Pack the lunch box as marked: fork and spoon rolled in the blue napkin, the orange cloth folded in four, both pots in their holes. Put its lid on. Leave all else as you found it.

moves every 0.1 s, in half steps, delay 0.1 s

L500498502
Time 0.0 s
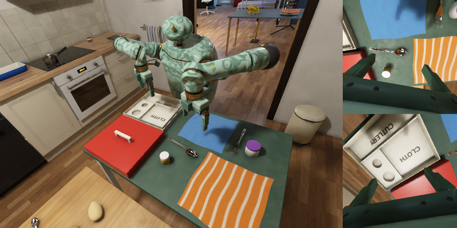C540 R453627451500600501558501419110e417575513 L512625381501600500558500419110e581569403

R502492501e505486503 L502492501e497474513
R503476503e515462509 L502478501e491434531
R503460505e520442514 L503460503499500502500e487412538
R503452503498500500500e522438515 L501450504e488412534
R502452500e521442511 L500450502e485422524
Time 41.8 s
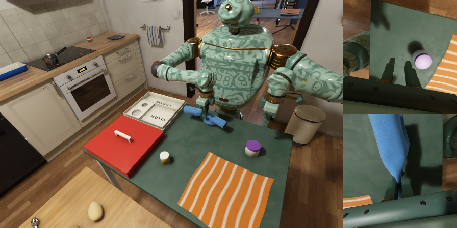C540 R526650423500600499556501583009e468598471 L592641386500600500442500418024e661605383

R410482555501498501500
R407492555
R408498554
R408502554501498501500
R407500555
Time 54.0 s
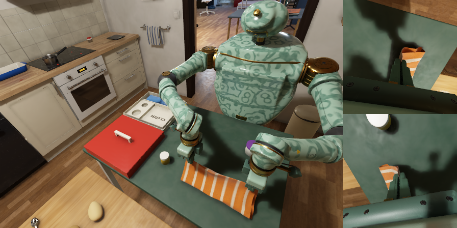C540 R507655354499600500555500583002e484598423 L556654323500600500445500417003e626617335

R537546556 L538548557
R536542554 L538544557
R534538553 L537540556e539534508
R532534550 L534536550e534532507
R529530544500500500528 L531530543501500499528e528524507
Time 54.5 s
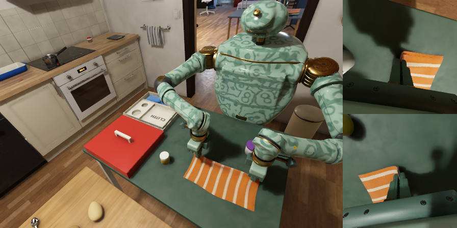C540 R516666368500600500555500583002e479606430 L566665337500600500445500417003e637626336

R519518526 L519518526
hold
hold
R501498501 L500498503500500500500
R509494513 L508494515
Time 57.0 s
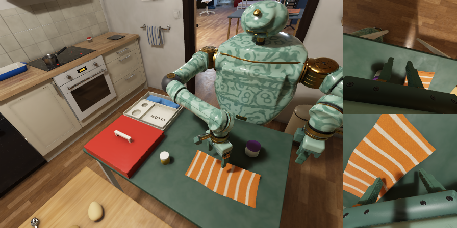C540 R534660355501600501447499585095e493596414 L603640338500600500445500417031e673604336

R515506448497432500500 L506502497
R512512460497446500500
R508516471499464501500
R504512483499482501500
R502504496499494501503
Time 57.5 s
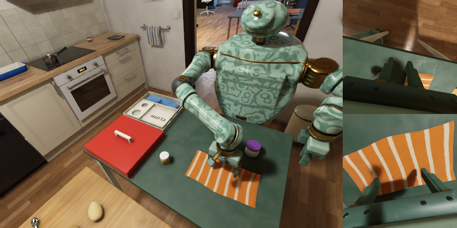C540 R536663345500600501416499555095e503596408 L603640337500600500445500417031e673604337

hold
R500498500499502499500 L501498501
hold
hold
hold
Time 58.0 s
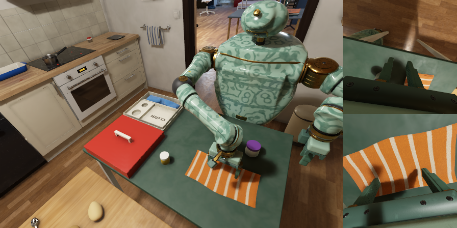C540 R536663345500600500417500555098e502596408 L603640337500600500445500417031e673604337

R500508500
R496526496
R496536493
R499536496
R500528500
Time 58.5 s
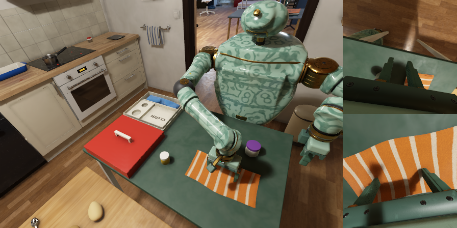C540 R536670343500600501416500555098e504601407 L603640337500600500445500417031e673604337

R499518501499500501500
R499514501
R500512500
R500508503501500499490
R500508503501500499490
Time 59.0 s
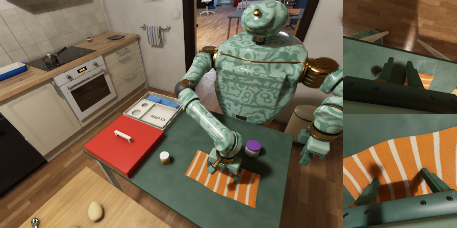C540 R536671344499600500417499555089e504601407 L603640337500600500445500417031e673604337

R501506501499500499497
hold
hold
hold
R501506501501500499490
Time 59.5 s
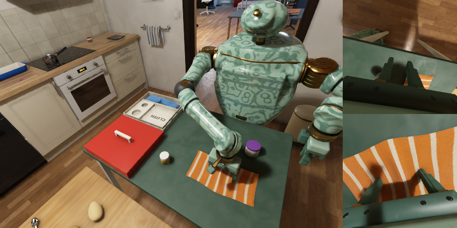C540 R536671344499600500417499555086e504601407 L603640337500600500445500417031e673604337

hold
R501506504499500499497
hold
R501506504500500500490
hold
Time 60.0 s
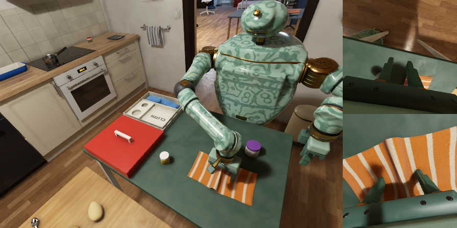C540 R536671344499600500417499555064e504601407 L603640337500600500445500417031e673604337

R501506501501500499497
hold
R503508503500500500490
hold
R501506504
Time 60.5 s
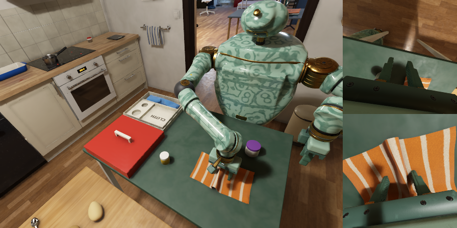C540 R536671344499600500417499555052e504601407 L603640337500600500445500417031e673604337

hold
R501506504501500499490
hold
R501506504501500499497
hold
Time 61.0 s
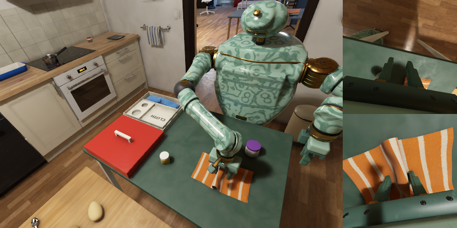C540 R536671344499600500416499555039e504601407 L603640337500600500445500417031e673604337

R501508501500500500490
R503508503
R501506504
hold
R500506503501500499490
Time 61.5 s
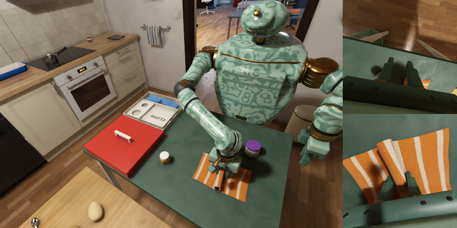C540 R536671344499600500416499555029e504601407 L603640337500600500445500417031e673604337

R501506504501500499490
R503508503500500500497
hold
R501506504
hold
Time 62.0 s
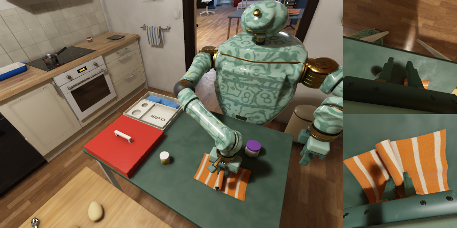C540 R536671345499600500416499555017e503601407 L603640337500600500445500417031e673604337

R500506503501500499491
R501506504
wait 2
R503508503500500500494
R503506503
R503506503501500499494
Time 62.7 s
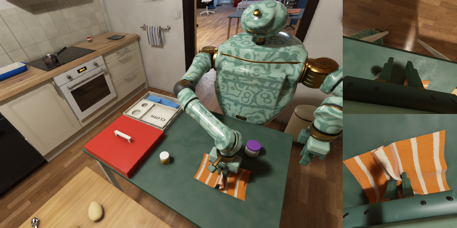C540 R536671345499600500416499555011e503601407 L603640337500600500445500417031e673604337

R503506503501500499494
R503506503500500500495
hold
hold
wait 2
R501470501501504499500
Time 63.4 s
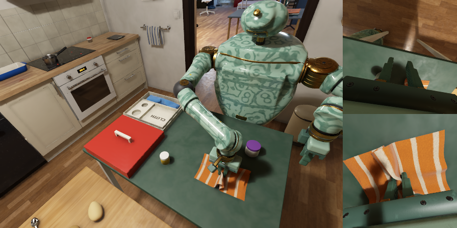C540 R537671345499600500416499555011e503601407 L603640337500600500445500417031e673604337

R501438501501506499500
R501410501501508499500
R498398504501510499500
R485398513500516500500
R468408524500522500500
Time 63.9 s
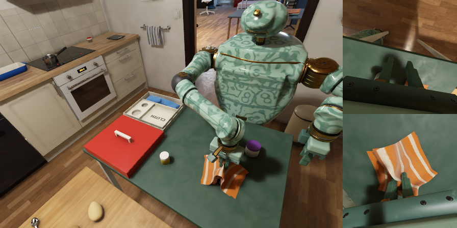C540 R536651345500600500421500561010e500587409 L603640337500600500445500417031e673604337

R444436543501530499500
R424462556501536499500
R414474562503538500500
R411476565503540500500
R411478565501540501500
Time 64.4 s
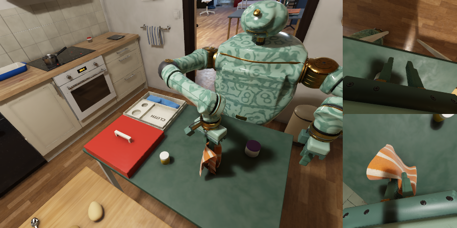C540 R518637358501600500443500582010e483580425 L603640337500600500445500417031e673604337

R412478564501540501500
R412480564503540500500
R411482565503540500500
R411488565501540501500
R411496565501540501500
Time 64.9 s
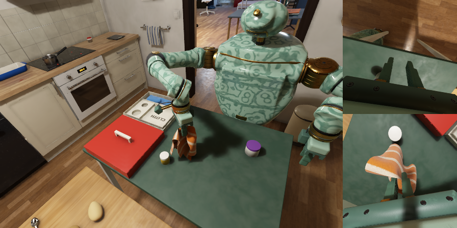C540 R494631375501600500477500597010e471579446 L603640337500600500445500417031e673604337

R411498565503542500500
R411500565501542499500
R411500565500540500500
R412500567501540501500
R412500567501540501500
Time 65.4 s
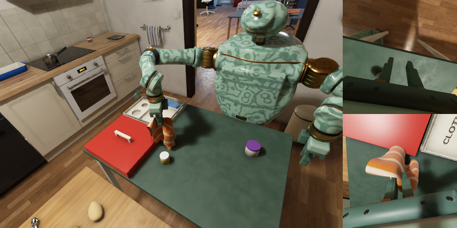C540 R470631392501600500516500599011e465581467 L603640337500600500445500417031e673604337

R412500564501540501500
R414500562501542501500
R419504563501540501500
R451528556501526501500
R485552549501512501500
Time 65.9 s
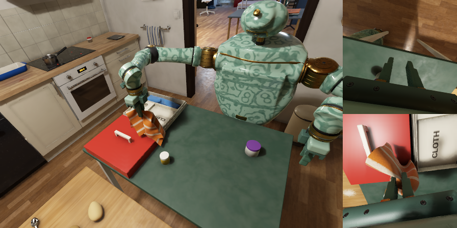C540 R447632409501600500550500586011e465584481 L603640337500600500445500417031e673604337

R513564550501504501500
R530564557
R541552566
R547536573
R549530577
